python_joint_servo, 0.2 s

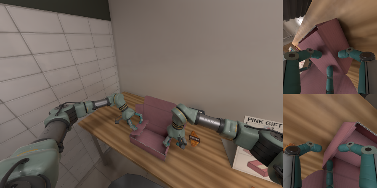R joints 81 15 -91 93 -132 104 144, 485 -10 880, 0 1 -100, 13 99 1, 47, tips 0 -31 133, 28 16 133, -28 16 133. L joints 68 53 -77 84 -88 83 80, 504 227 889, -8 -64 -77, 9 76 -64, 46, tips 0 31 133, 26 -15 132, -26 -15 132. Torso joints 370. Base. Camera 107 36 1427, 79 32 -52, 38 -93 0
right.servo_j([1.416, 0.258, -1.595, 1.622, -2.296, 1.812, 2.507])
right.gripper.move(0.047)
right.move_thumb(0.000, -0.031, 0.133)
right.move_index(0.028, 0.016, 0.133)
right.move_middle(-0.028, 0.016, 0.133)
left.servo_j([1.187, 0.927, -1.350, 1.472, -1.529, 1.450, 1.403])
left.gripper.move(0.046)
left.move_thumb(0.000, 0.031, 0.133)
left.move_index(0.026, -0.015, 0.132)
left.move_middle(-0.026, -0.015, 0.132)
torso.move(0.370)
base.move(0.000, 0.000, 0.000)

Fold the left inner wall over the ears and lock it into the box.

right.servo_j([1.407, 0.249, -1.607, 1.608, -2.301, 1.810, 2.506])
right.gripper.move(0.054)
right.move_thumb(0.000, -0.031, 0.132)
right.move_index(0.032, 0.019, 0.137)
right.move_middle(-0.032, 0.019, 0.137)
left.servo_j([1.186, 0.922, -1.351, 1.477, -1.531, 1.445, 1.413])
left.move_thumb(0.000, 0.031, 0.132)
left.move_index(0.026, -0.016, 0.133)
left.move_middle(-0.026, -0.016, 0.133)
